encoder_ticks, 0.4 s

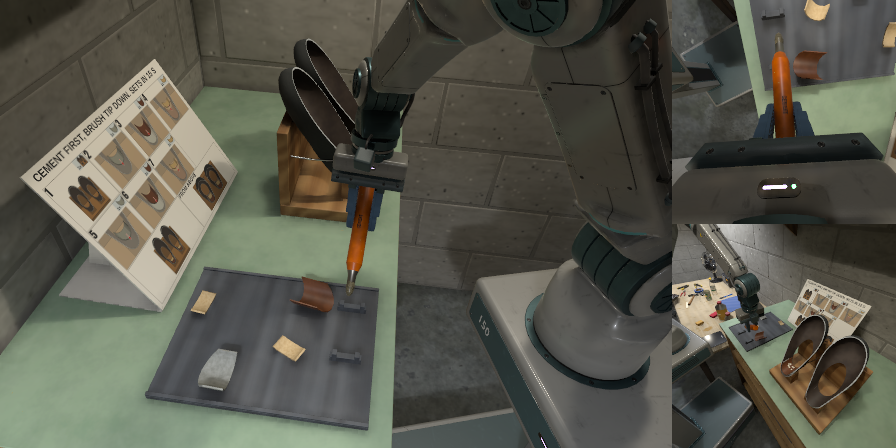R joints -6 32 -66 128 49 56 17, 330 -246 158, 10 17 -98, 94 -34 3, 25. Torso joints 554. Camera 501 311 665, -17 -73 -66, -98 19 4
1978,2413,1294,3505,2607,2684,2239,25,554

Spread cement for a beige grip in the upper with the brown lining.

2147,2523,1513,3516,2773,2842,2095,0,554
